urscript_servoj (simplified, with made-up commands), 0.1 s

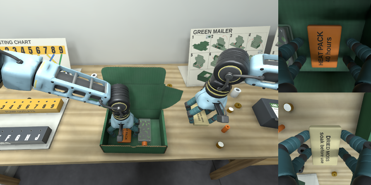R joints 120 60 -121 125 -80 79 151, 390 -219 141, 0 0 -100, 2 100 0, 46, tips 19 -30 131, 19 32 131, -19 32 131, -19 -31 131. L joints 106 21 -126 110 -85 56 172, 391 60 22, 0 0 -100, 2 100 0, 71, tips 19 44 131, 19 -44 131, -19 -43 131, -19 43 131. Torso joints 712. Base. Head 0 48. Camera 132 -1 560, 66 0 -75, 0 -100 0
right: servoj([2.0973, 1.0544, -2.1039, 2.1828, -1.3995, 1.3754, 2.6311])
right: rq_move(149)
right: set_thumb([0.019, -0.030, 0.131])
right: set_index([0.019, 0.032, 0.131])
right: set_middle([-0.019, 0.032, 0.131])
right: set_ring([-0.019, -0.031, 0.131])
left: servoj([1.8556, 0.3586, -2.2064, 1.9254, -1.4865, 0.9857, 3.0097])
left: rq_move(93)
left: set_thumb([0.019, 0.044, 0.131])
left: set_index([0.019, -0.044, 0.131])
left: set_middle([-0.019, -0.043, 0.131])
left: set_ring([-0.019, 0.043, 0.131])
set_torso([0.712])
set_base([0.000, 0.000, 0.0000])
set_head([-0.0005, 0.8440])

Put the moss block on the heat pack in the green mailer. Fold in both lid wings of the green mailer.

right: servoj([2.0977, 1.0550, -2.1039, 2.1837, -1.3998, 1.3756, 2.6316])
right: rq_move(182)
right: set_thumb([0.019, -0.017, 0.128])
right: set_index([0.019, 0.011, 0.126])
right: set_middle([-0.019, 0.012, 0.126])
right: set_ring([-0.019, -0.011, 0.126])
left: servoj([1.9074, 0.3851, -2.1681, 1.9550, -1.4340, 1.0321, 2.9921])
left: set_ring([-0.019, 0.044, 0.131])
set_base([0.000, 0.000, -0.0001])
set_head([0.0008, 0.8422])
